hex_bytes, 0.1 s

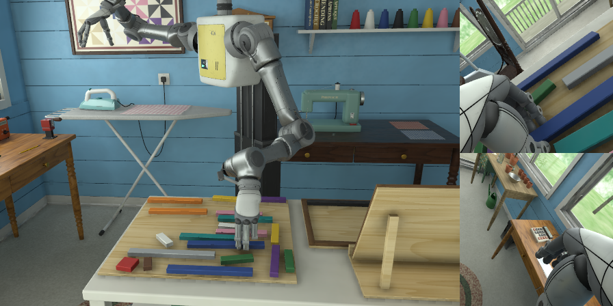R -571 57 1717, 0 100 0, -84 0 -54, 104, tips 9 -10 133, 25 112 135, 7 113 135, -11 113 131. L 28 579 951, 0 100 0, 6 0 100, 20, tips 15 -31 134, 26 -67 135, 7 -67 135, -11 -44 71. Base. Camera 604, -1 31 95, 100 2 0

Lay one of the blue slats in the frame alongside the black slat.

800800800800800800000800800800800800800800800800800800800800800800800800800F4F8087D67F68008008008008097F1800800800800800800
